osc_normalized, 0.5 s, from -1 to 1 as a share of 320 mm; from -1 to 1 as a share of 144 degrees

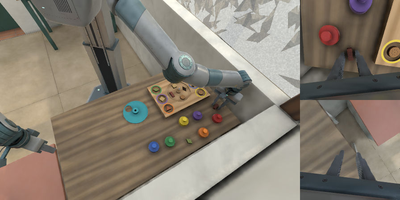R 656 73 99, 0 0 -100, -5 -100 0, 38. L 174 881 23, 1 0 -100, -52 -86 -1, 32. Base. Camera 681 547 804, -49 -9 -87, -23 97 3

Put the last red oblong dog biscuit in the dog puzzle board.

[0.000, 0.000, 0.000, 0.000, 0.000, 0.000, 0.40, -0.003, -0.009, 0.012, -0.001, 0.001, 0.004, 0.81, 0.000, 0.000, 0.000]
